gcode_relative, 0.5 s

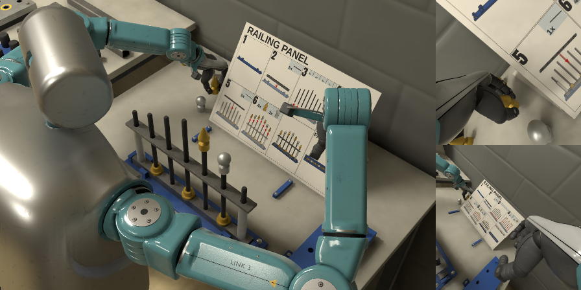R 453 -333 351, -6 16 -98, 96 30 -1, 27, tips 16 18 106, 16 76 108, 6 44 74. L 698 176 38, 1 0 -100, -98 21 -1, 17, tips 15 -29 124, 24 -61 125, 6 -61 125. Base. Camera -216 -690 1117, 50 47 -73, 68 -73 0

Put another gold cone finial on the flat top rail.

T1 G91 G1 X0.0 Y0.0 Z0.0 A0.0 B0.0 C0.0 S27.4
T2 G91 G1 X-40.0 Y-7.3 Z99.2 A-0.3 B0.3 C-0.5 S1.0
T2 M100 (thumb) 0.1 -3.7 -1.0
T2 M100 (index) -0.7 3.9 -1.3
T2 M100 (middle) 0.1 2.0 -0.9
